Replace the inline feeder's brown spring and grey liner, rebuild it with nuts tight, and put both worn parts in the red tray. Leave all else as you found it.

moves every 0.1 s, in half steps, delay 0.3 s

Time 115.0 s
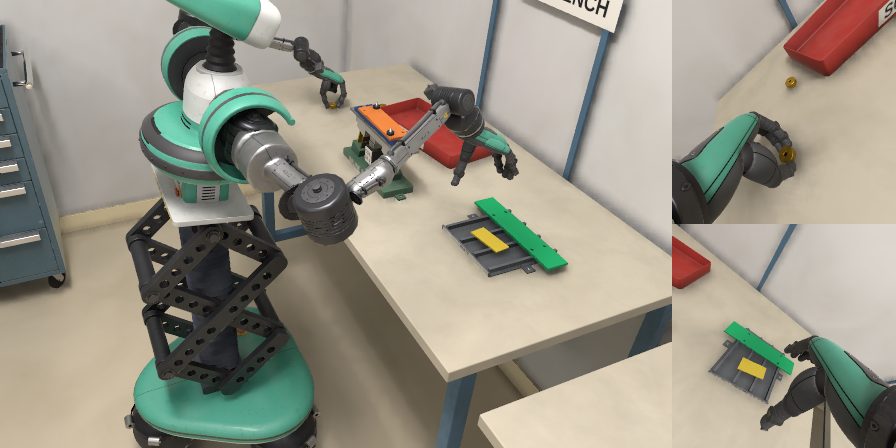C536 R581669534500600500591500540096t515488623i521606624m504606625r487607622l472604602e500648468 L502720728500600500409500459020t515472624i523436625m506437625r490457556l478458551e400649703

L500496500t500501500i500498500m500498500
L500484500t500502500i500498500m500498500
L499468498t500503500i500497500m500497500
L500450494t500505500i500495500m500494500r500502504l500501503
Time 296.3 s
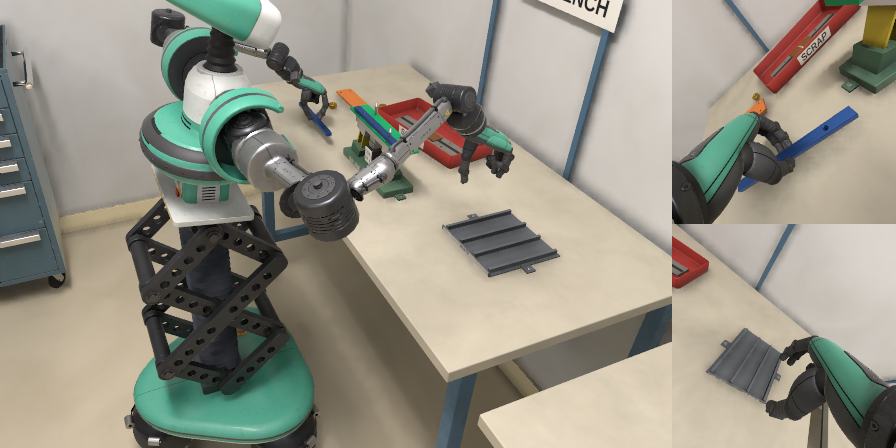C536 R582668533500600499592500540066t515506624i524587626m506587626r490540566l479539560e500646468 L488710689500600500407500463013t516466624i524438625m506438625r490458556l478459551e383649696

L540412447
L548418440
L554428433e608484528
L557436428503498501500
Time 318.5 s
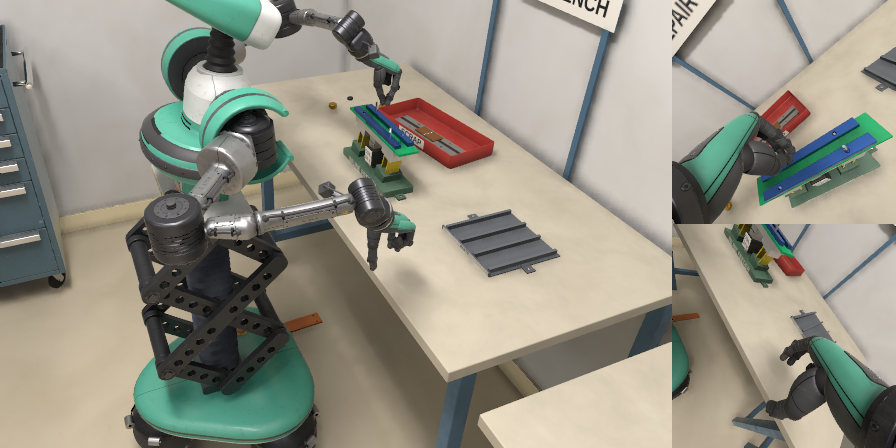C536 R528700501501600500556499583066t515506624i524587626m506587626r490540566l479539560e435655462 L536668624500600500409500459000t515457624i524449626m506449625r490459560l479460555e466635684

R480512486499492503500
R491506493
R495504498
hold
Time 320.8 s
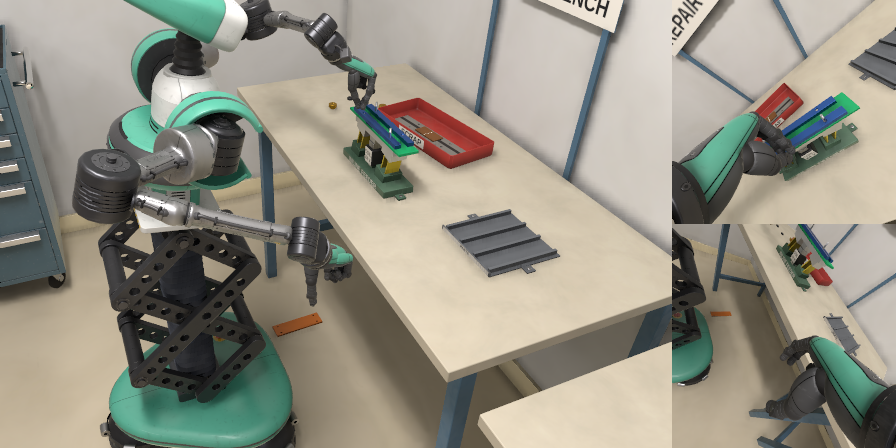C536 R496708485500600500544500590066t515506624i524587626m506587626r490540566l479539560e410633458 L517668616500600500409500459000t515457624i524449626m506449625r490459560l479460555e447634675

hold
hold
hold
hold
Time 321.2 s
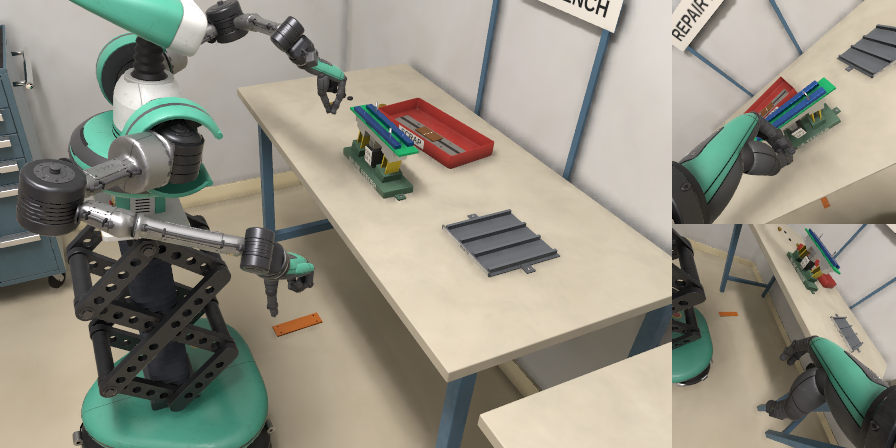C536 R480708478500600500544500590066t515506624i524587626m506587626r490540566l479539560e394633451 L501667609500600500409500459000t515457624i524449626m506449625r490459560l479460555e431634668

hold
hold
hold
hold
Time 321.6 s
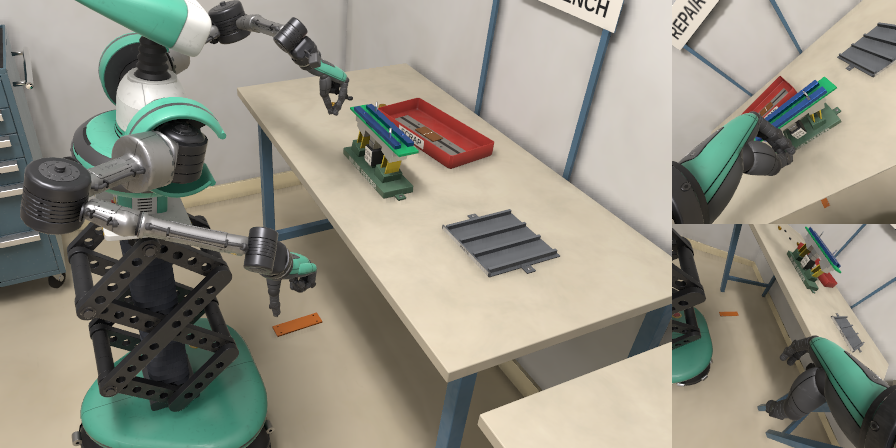C536 R481708478500600500544500590066t515506624i524587626m506587626r490540566l479539560e395633451 L503669610499600500409499459000t515457624i524449626m506449625r490459560l479460555e431634669

hold
hold
hold
hold
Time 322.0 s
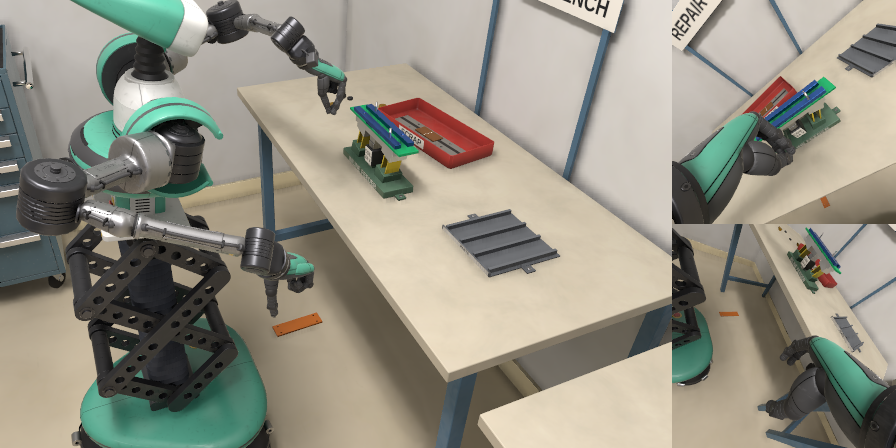C536 R480708478500600500544500590066t515506624i524587626m506587626r490540566l479539560e394633451 L502668609500600500409500459000t515457624i524449626m506449625r490459560l479460555e431634668

hold
L516498503t500496499
L534498507t500500499i499499500m500498500r500500501l500500501
L560498512t500509500i500491500m500490500r500501503l500501502
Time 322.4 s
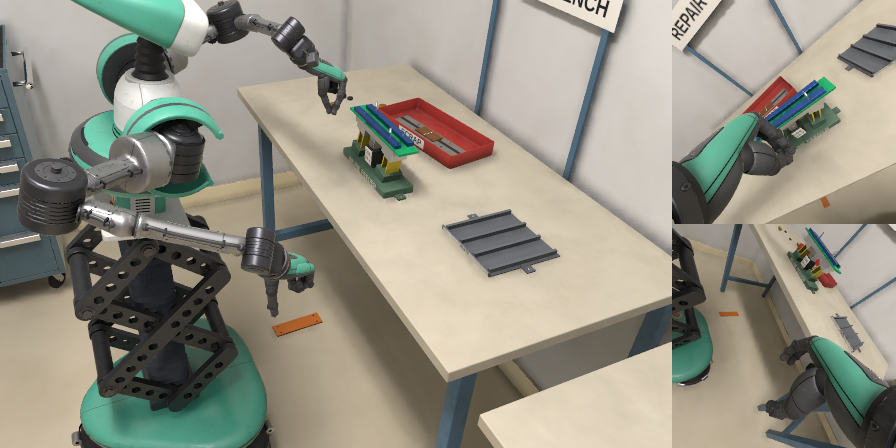C536 R480708478500600500544500590066t515506624i524587626m506587626r490540566l479539560e394633451 L502668609500600500409500459000t515457624i524449626m506449625r490459560l479460555e431634668

L580496515t500516500i501486501m500485501r500502504l501502503
L594498519t500515501i500485500m500486501l500502503
L601500518t500510500r500500502l500500502e534500460
Re500502500 L601504518e536500453
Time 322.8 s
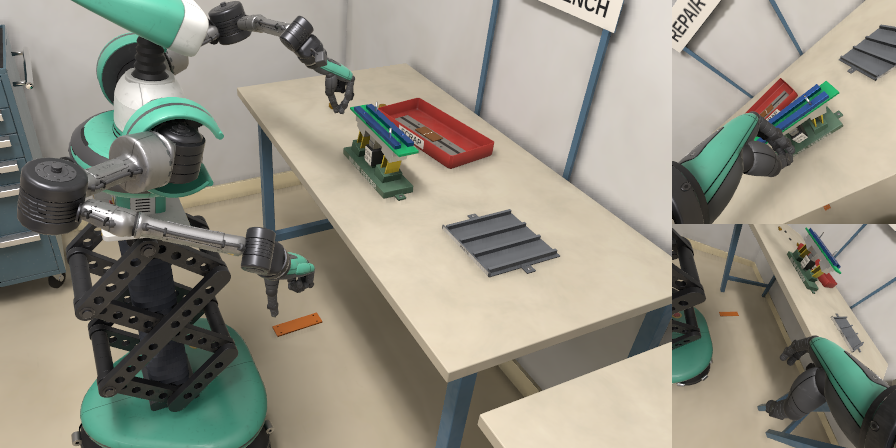C536 R480708478500600500544500590066t515506624i524587626m506587626r490540566l479539560e394633451 L508668611500600500409500459000t515459624i524447626m506446625r490459562l479460556e433634666

L599508519r500499501l500499501e536504448
L589520516r500499501e534510449
Re500500500 L575528513499502498500
L548530508
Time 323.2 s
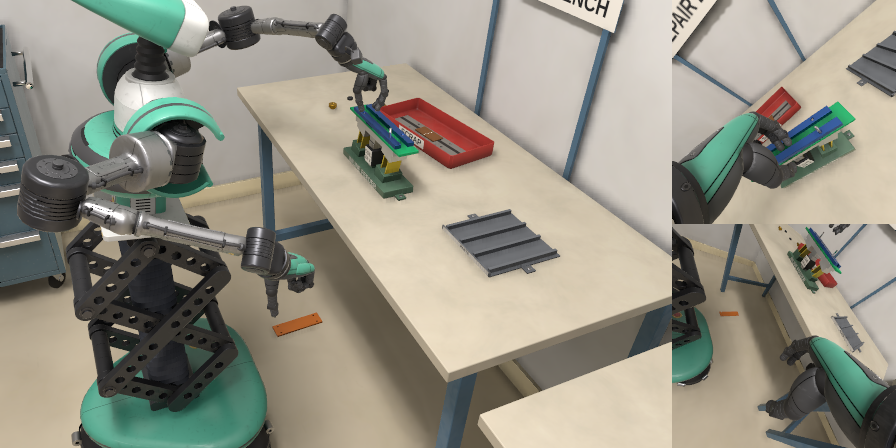C536 R481708478500600500544500590066t515506624i524587626m506587626r490540566l479539560e395632451 L528668615499600500409499459027t515474624i524432626m506432626r490460565l479461559e441635658

L521528505
L503522501
L500512500
L500504500
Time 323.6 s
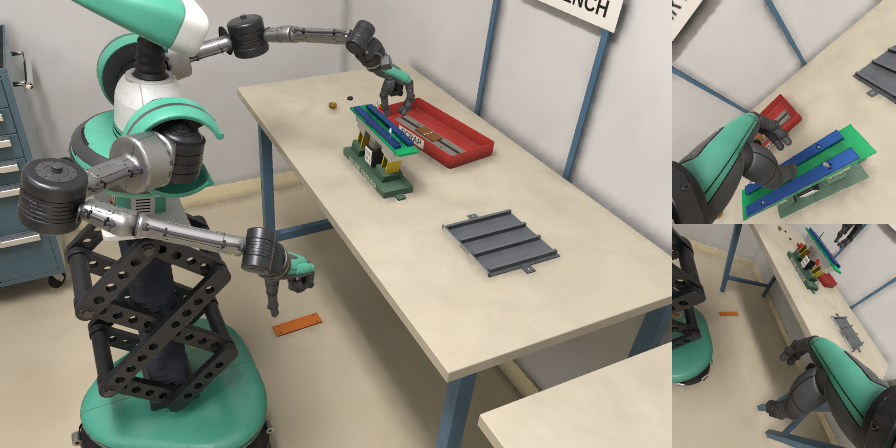C536 R481708478500600500544500590066t515506624i524587626m506587626r490540566l479539560e394633451 L543673618499600500409499459027t515474624i524432626m506432626r490460566l479461559e447637648

hold
hold
hold
hold
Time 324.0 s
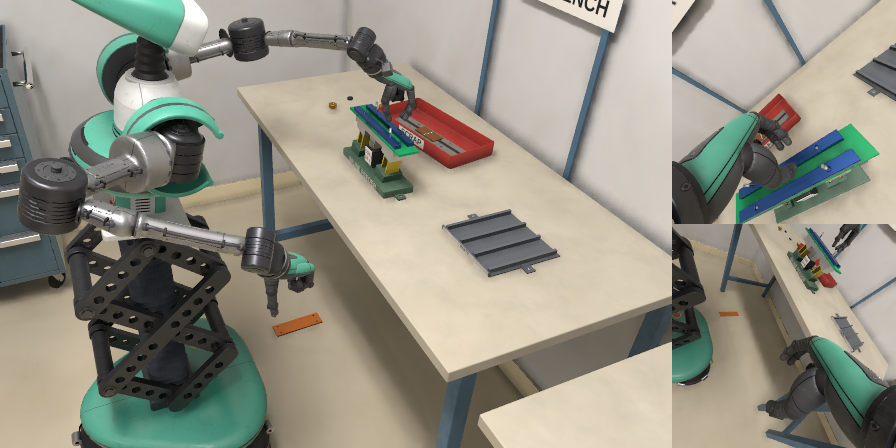C536 R480708478500600500544500590066t515506624i524587626m506587626r490540566l479539560e394633451 L544676618500600500409500459027t515474624i524432626m506432626r490460566l479461559e447639648

L498514501t500499500i500502500m500502500
L498528501499500498500t500493499i499505499m500505499r500500499l500500499
L499534503t500498500i500502500m500502500r499500500l501500500
L501530502t501492498i500504499m500504498r500500499l500500499
L500522500t500501500i500499500m500499500r500500501l500500501
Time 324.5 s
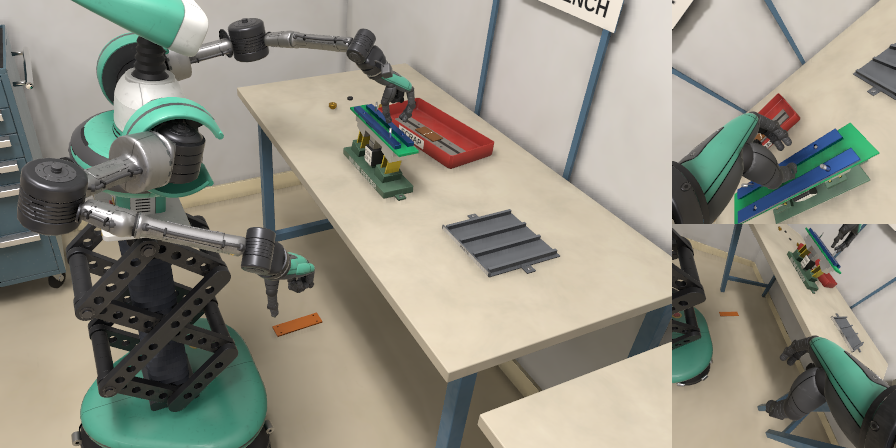C536 R480708478500600500544500590066t515506624i524587626m506587626r490540566l479539560e394633451 L544678618500600500409500459026t515474624i524433626m506433626r490460566l479461559e447639649

L500514500t500502501i500499500
hold
hold
L500502500
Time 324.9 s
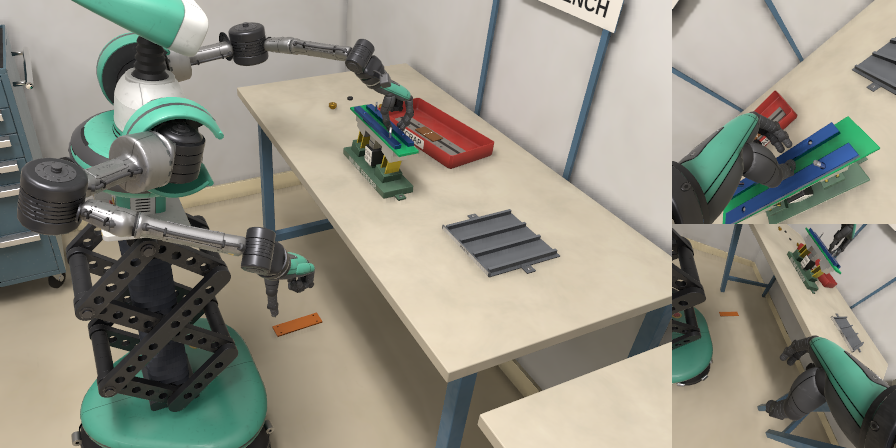C536 R480708478500600500544500590066t515506624i524587626m506587626r490540566l479539560e394633451 L544683618500600500409500460019t515470624i523436625m506436625r490460566l478461559e447642650

hold
Lt500497500i500502500m500503500
L500500500t500495500i500504500m500505500
Lt500495500i500504500m500505500
Lt500500499i500505500m500505500
Li500505500m500502500
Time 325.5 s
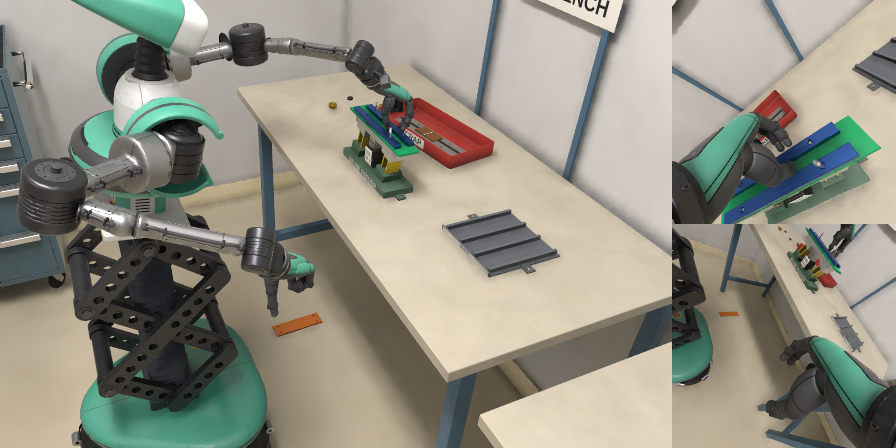C536 R480708478500600500544500590066t515506624i524587626m506587626r490540566l479539560e394633451 L544684618500600500409500459021t515471625i524435625m506435625r490460566l478461560e447643650

Lt500498500i500501500m500501500
Lt501490498i500501499m500502499r500500499l501500499
Lt501483496i499503498m500505497r500500497l501500497
Lt502480493i499507497m499508496
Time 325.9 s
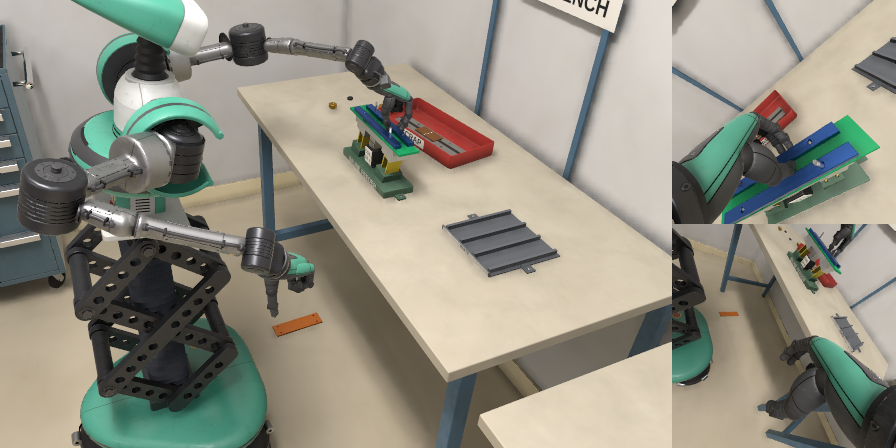C536 R481708478500600500544500590066t515506624i524587626m506587626r490540566l479539560e394633451 L544684618500600500409500459016t515471624i524440626m506440626r490460566l478461560e447643650

Lt501482494r500500497l501500497
Lr500500497l501500497
Lr500500497
Lr500500497l500500498
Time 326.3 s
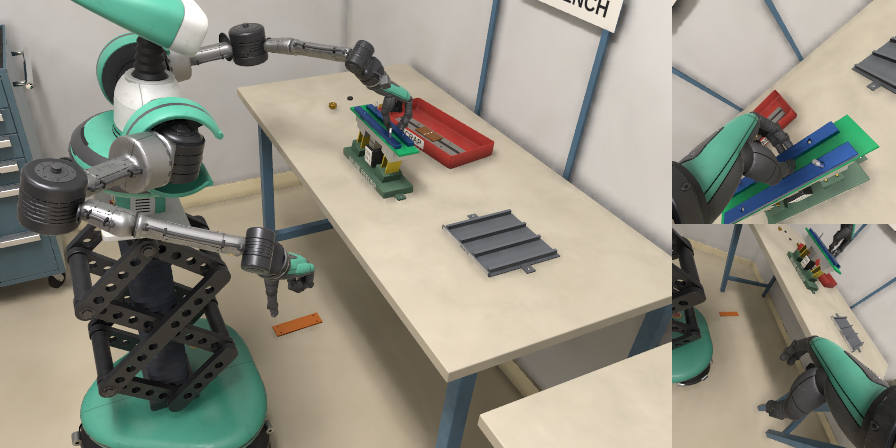C536 R480708478500600500544500590066t515506624i524587626m506587626r490540566l479539560e394633451 L544684618500600500409500460013t515468624i524440625m507440625r490460564l479461557e447643650

Lr500500497l500500498
hold
L501498502r500499498l500499498
L500488500
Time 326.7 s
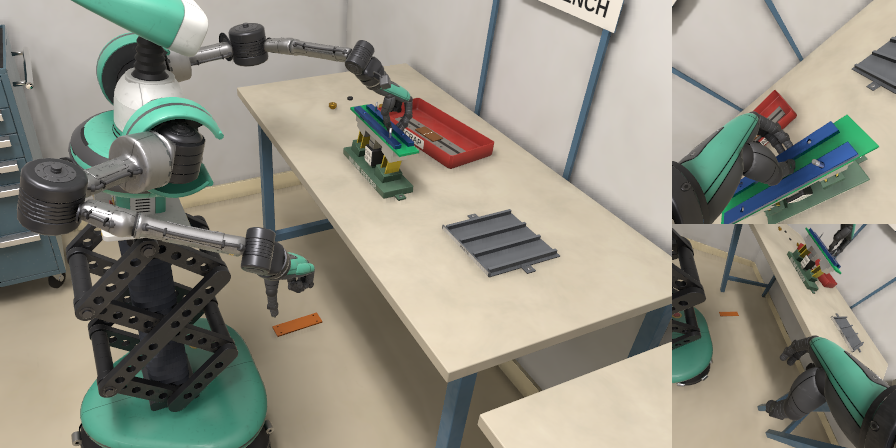C536 R480708478500600500544500590066t515506624i524587626m506587626r490540566l479539560e394633451 L544684618500600500409500460013t515468624i524440625m506440625r490460560l479461554e447643650

L500476500
L499468498i498507498r499499499l500499499
L497466499
L497466499
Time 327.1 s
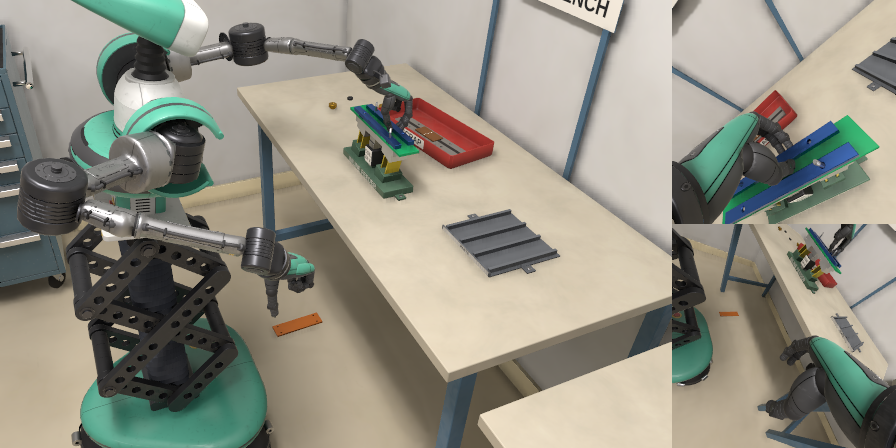C536 R481708478500600500544500590066t515506624i524587626m506587626r490540566l479539560e394633451 L544683618500600500409500459013t515468624i524440625m506440625r491459558l479460552e447642650

L499460498t502483495i499508497m500509496r500499499l500499499
L497468499
L499480498m500502500r500499499
L500490500t499507504i501499502m501499503r500502510l501503509
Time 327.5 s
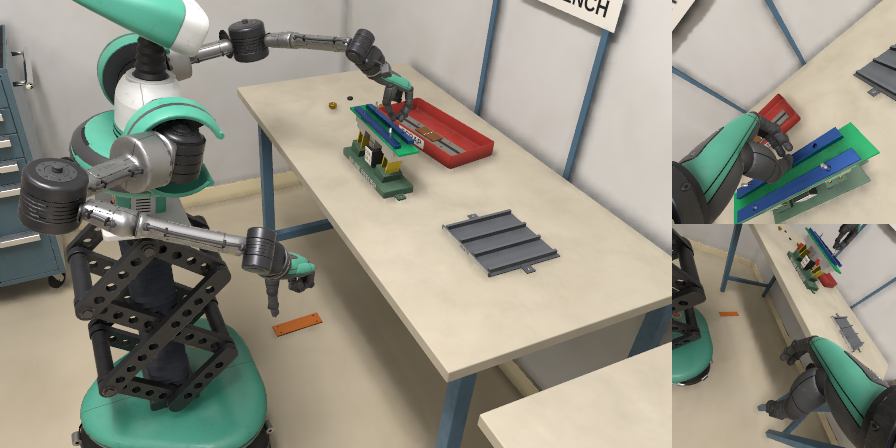C536 R481708478500600500544500590066t515506624i524587626m506587626r490540566l479539560e394633451 L544676618501600500409501459000t516456621i522445624m506446623r490458557l478459551e447640650

Lt499506504m501500503
Lt499504503i501500502m500501502
Lt500502501i500500501m500499501r500500502l500500502
L496500508t500509500i500493500m500490500
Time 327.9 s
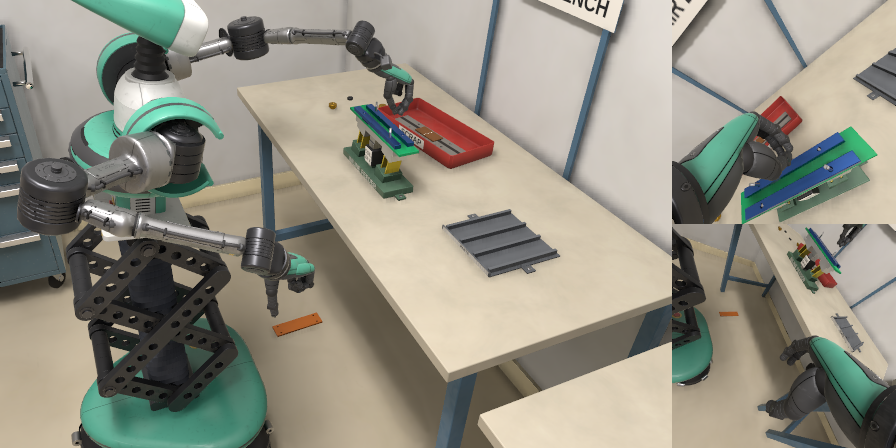C536 R481708478500600500544500590066t515506624i524587626m506587626r490540566l479539560e394633451 L544672618501600500409500459000t516458623i523444624m506446624r490460561l479461555e447638649

L492500520t500514500i500488500m500485500
L488502532
L485508540i500494500
L488514532501500502500
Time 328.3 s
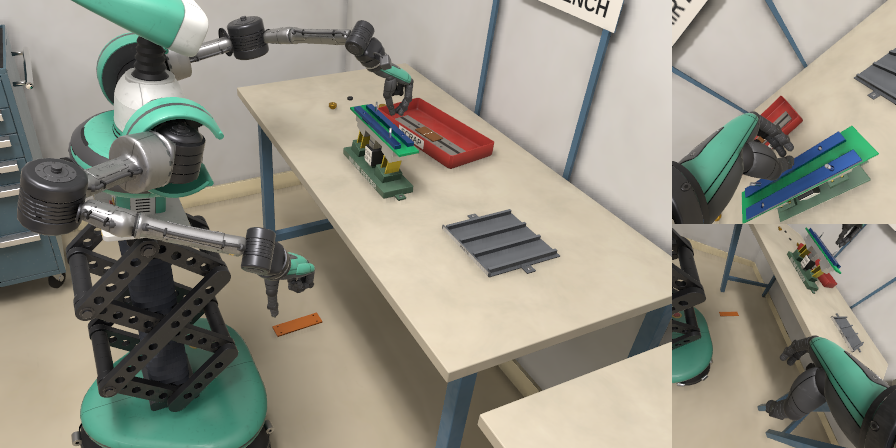C536 R481708478500600500544500590066t515506624i524587626m506587626r490540566l479539560e394633451 L543672619501600500409500459009t515465624i523441626m506441625r490460566l479461559e447638649

L495518515
L499516503
L500510500
L500504500
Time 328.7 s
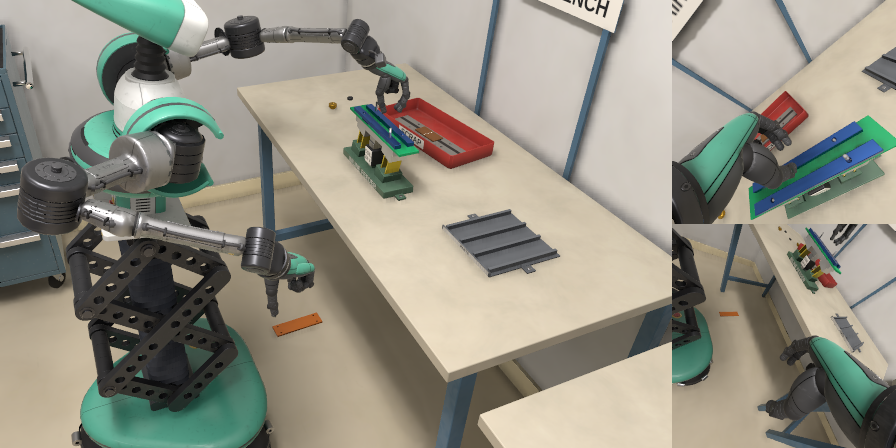C536 R480708478500600500544500590066t515506624i524587626m506587626r490540566l479539560e394633451 L541674625500600500409500459027t515474624i523432626m506432625r490460566l479461559e444639655

hold
hold
hold
hold
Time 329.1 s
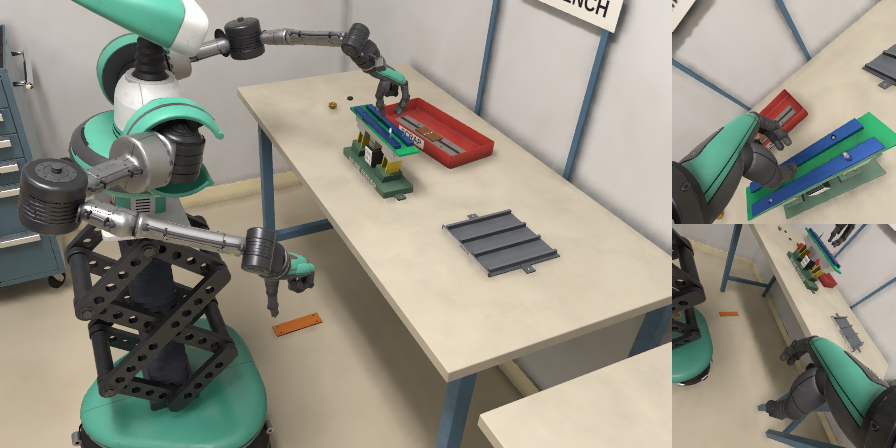C536 R481708478500600500544500590066t515506624i524587626m506587626r490540566l479539560e394633451 L541676625500600500409500459027t515474624i523432626m506432626r490460566l479461559e443641655

L499514498t500498500i500501500m500501500
L499528498t500494499i500503499m500503499
L500536500t500498500i500502500m500503500
L501532502t500495499i500503499m500503499
L500522500t500501500i500500501m500501500
L500512500499500498500
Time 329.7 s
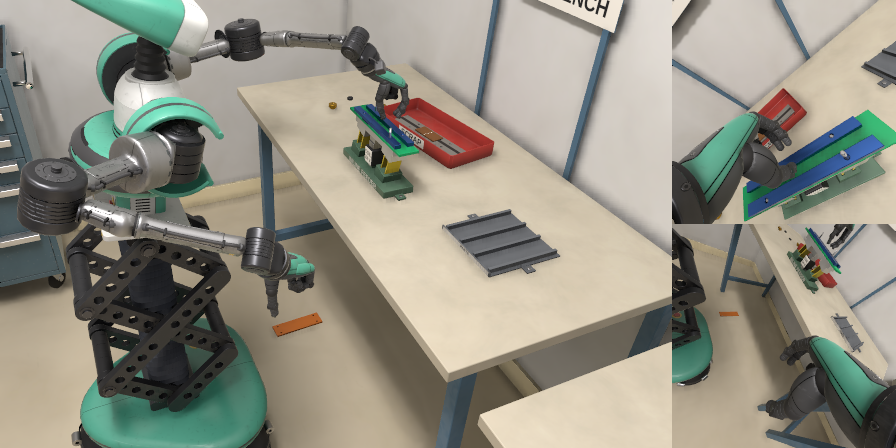C536 R480708478500600500544500590066t515506624i524587626m506587626r490540566l479539560e394633451 L541679625500600500409500459024t515472624i523433625m506433625r490460566l479461559e444642656

L500506500i500499500
hold
Lt500501501
Lm500499500
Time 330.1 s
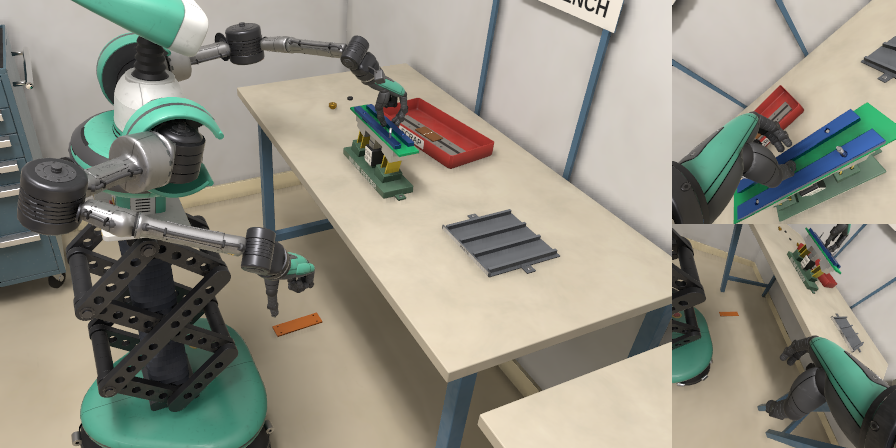C536 R480708478500600500544500590066t515506624i524587626m506587626r490540566l479539560e394633451 L541684625500600500409500460021t515471624i524434626m506435625r490460566l479461559e443644656

Lt500499500i500502500m500502500
Lt500495500i500504500m500504500
L501500502
Lt500501500i500504500m500504500
L501500502i500504500m500505500
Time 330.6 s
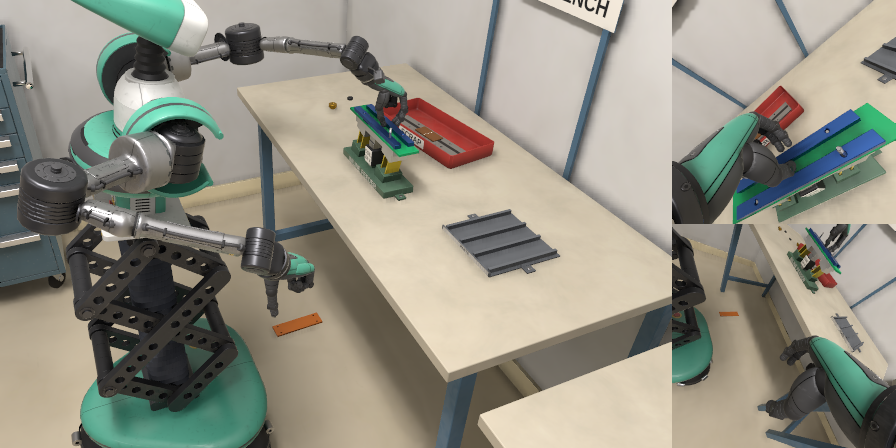C536 R480708478500600500544500590066t515506624i524587626m506587626r490540566l479539560e394633451 L541684625500600500409500459020t515471624i523435625m506436625r490460566l479461559e443645656

Li500504500
Li500504500m500499500
Lt500499500
Lt501492498m500504498
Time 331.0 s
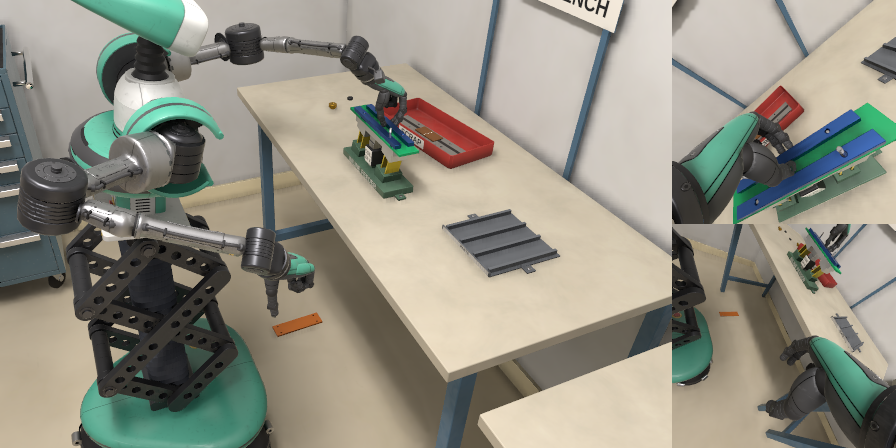C536 R481708478500600500544500590066t515506624i524587626m506587626r490540566l479539560e394633451 L541684625500600500409500459016t515472624i524440625m506441625r490460566l479461559e443645656

Lt501485496i499505498m500508497r500500497l500499498
Lt502481495i498508497m499510497l501500497
Lm499508497r500500497l501499497
Lm499508497r500500497l501499498
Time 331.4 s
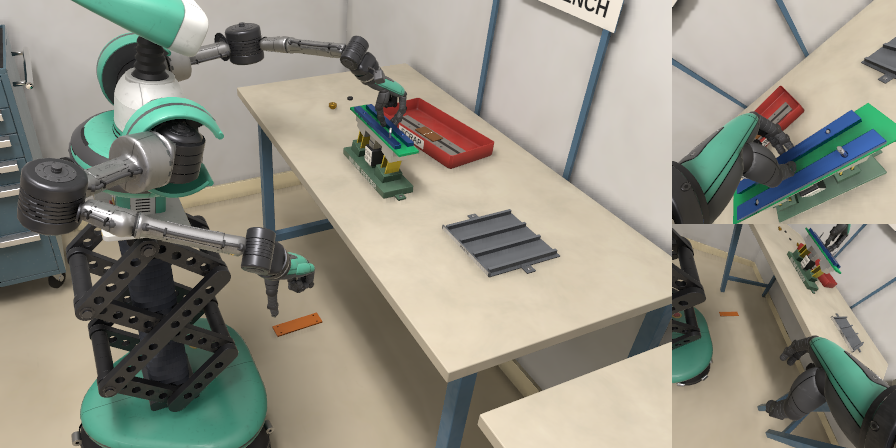C536 R481708478500600500544500590066t515506624i524587626m506587626r490540566l479539560e394633451 L541684625500600500409500459015t515471624i524441626m506441625r490460566l479461559e443644656

Li499508497r500500497l500500498
Lr500500497l500500498
L500498500
L500488500r500499497l500499498
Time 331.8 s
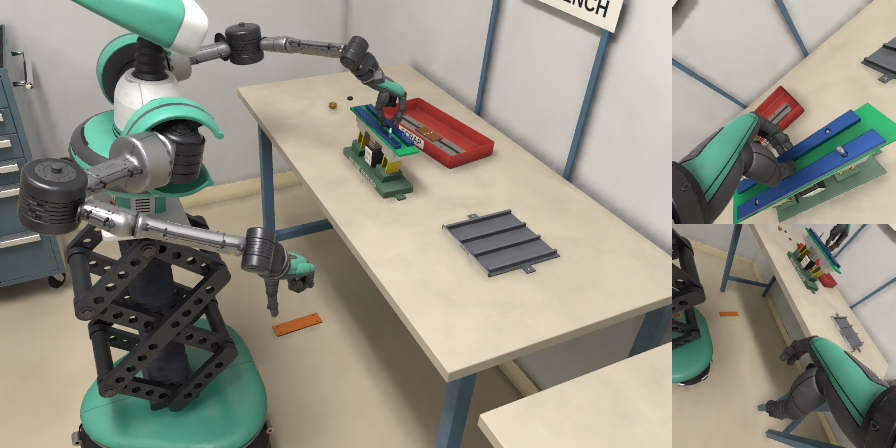C536 R481708478500600500544500590066t515506624i524587626m506587626r490540566l479539560e394633451 L541684625500600500409500460013t515470624i523442625m506442625r490460562l479460556e443644656

L500478500e501482497
L499468498
L497464499t501483495m500509496r500499498l500499498
L497464499
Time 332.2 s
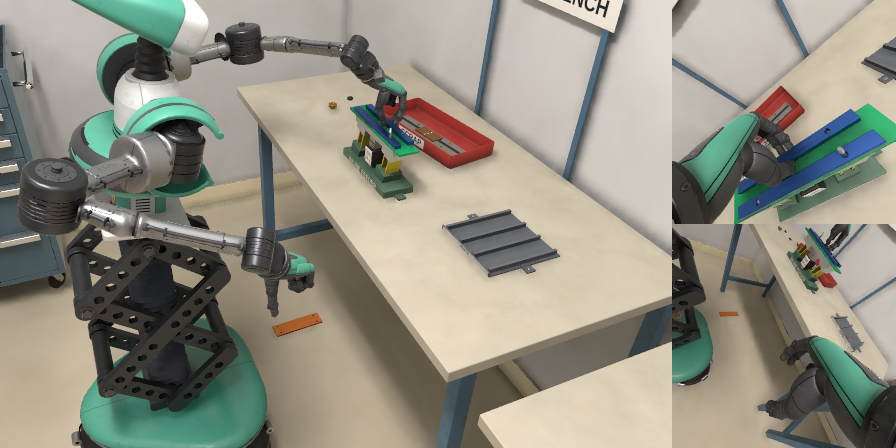C536 R481708478500600500544500590066t515506624i524587626m506587626r490540566l479539560e394633451 L541683625500600500409500459013t515470624i524442625m506442625r490459559l479460553e443644656

L500466500
L500470500r499498499
L500478500
L500488500
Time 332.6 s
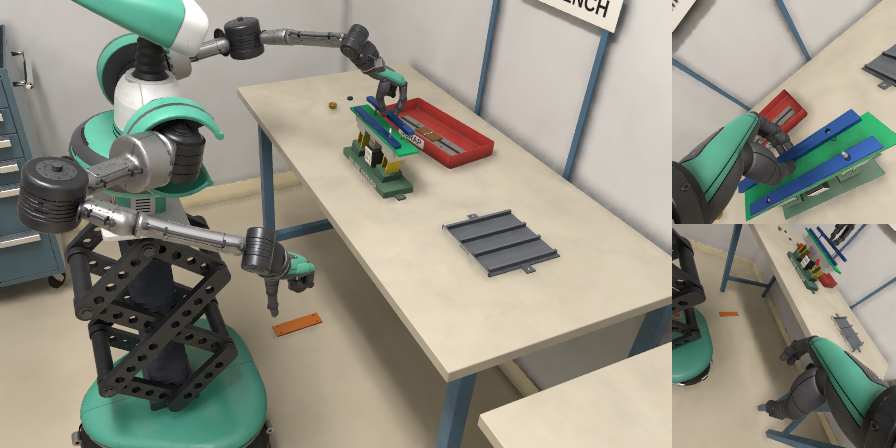C536 R481708478500600500544500590066t515506624i524587626m506587626r490540566l479539560e395632451 L540676625500600500409500459013t515470624i524442625m507442625r490459556l478459551e443641656

L500494500
hold
hold
L483496506
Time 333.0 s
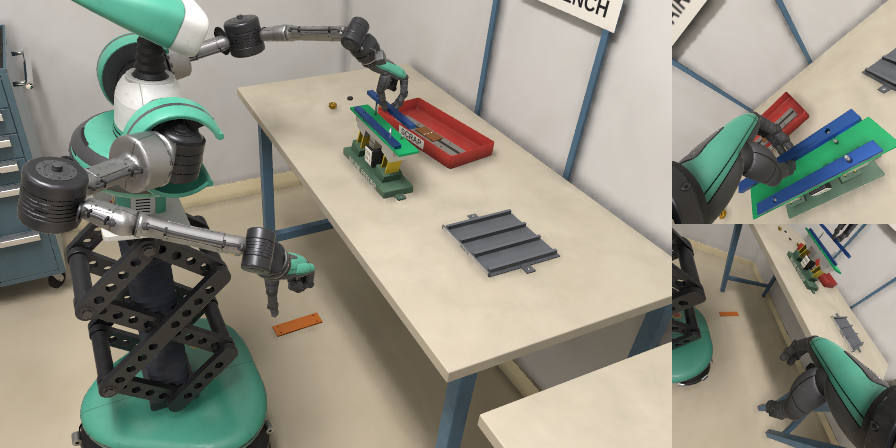C536 R481708478500600500544500590066t515506624i524587626m506587626r490540566l479539560e395632451 L541672625500600500409500459013t515470624i524442625m507442625r490457556l478458551e443639655

L466496512
L454494519
L448492526501500502500
L452494537
L462496546e462498542
